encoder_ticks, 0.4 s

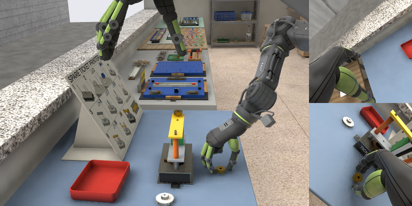R joints 88 72 -123 133 23 -52 81, 380 -251 18, 1 0 -100, 99 15 1, 34, tips 15 22 124, 24 71 125, 6 71 125, -10 41 63, -21 39 57. L joints 111 21 -74 80 -106 98 -124, 551 66 410, 0 0 -100, -100 0 0, 96, tips 15 12 123, 21 -106 124, 4 -106 125, -13 -107 122, -28 -104 102. Torso joints 417. Base. Camera 503 619 513, 6 -94 -33, -100 -5 -3
3055,2865,644,3562,2304,1456,2968,34,15,22,124,24,71,125,6,71,125,-10,41,63,-21,39,57,3315,2281,1211,2953,836,3160,634,96,15,12,123,21,-106,124,4,-106,125,-13,-107,122,-28,-104,102,417,0,0,2048

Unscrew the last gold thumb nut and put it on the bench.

3103,2806,734,3591,2443,1180,3172,34,15,22,124,24,71,125,6,72,125,-10,41,65,-21,39,59,3314,2281,1212,2951,836,3160,633,96,15,12,123,21,-106,124,4,-106,125,-13,-107,122,-28,-104,102,417,0,0,2048
